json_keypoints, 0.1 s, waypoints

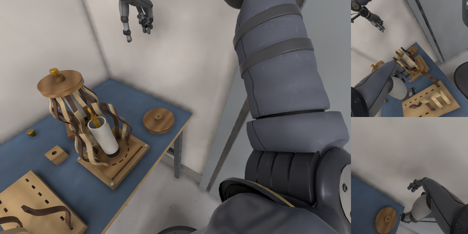R 625 -291 383, 0 0 -100, 34 -94 0, 72, tips 15 3 125, 24 90 126, 7 90 125, -10 40 66, -21 39 59. L 379 191 270, 4 -9 -100, -34 94 -9, 12, tips 15 -28 125, 15 -66 126, 6 -43 74, -10 -40 66, -21 -40 59. Base. Camera 113 -49 569, 53 -42 -73, -62 -79 0
{"right": {"points": [625.4, -291.1, 502.8, 609.7, -248.4, 382.7, 640.9, -334.6, 383.0], "thumb": [14.6, 3.3, 124.5], "index": [24.1, 89.8, 125.6], "middle": [6.7, 90.1, 125.3], "ring": [-9.8, 40.1, 66.1], "little": [-21.0, 38.5, 59.4]}, "left": {"points": [374.5, 201.5, 389.7, 373.7, 206.0, 268.8, 384.3, 176.4, 271.8], "thumb": [15.3, -27.8, 124.5], "index": [15.2, -65.6, 125.8], "middle": [6.2, -43.3, 74.1], "ring": [-9.7, -40.0, 65.7], "little": [-21.2, -39.6, 59.1]}, "base": [0.0, 0.0, 0.000]}

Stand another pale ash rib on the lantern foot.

{"right": {"points": [625.2, -291.5, 502.7, 609.6, -248.7, 382.6, 641.2, -334.7, 382.8], "thumb": [14.6, 3.6, 124.5], "index": [24.1, 90.0, 125.6], "middle": [6.7, 90.3, 125.3], "ring": [-9.8, 40.1, 66.0], "little": [-20.6, 38.4, 58.7]}, "left": {"points": [365.0, 232.4, 379.4, 363.9, 238.0, 258.5, 373.6, 207.6, 261.2], "thumb": [14.9, -27.4, 124.6], "index": [14.7, -65.8, 125.8], "middle": [5.7, -43.3, 73.4], "ring": [-9.8, -40.7, 65.0], "little": [-21.8, -39.7, 59.1]}, "base": [-0.1, 0.0, 0.000]}
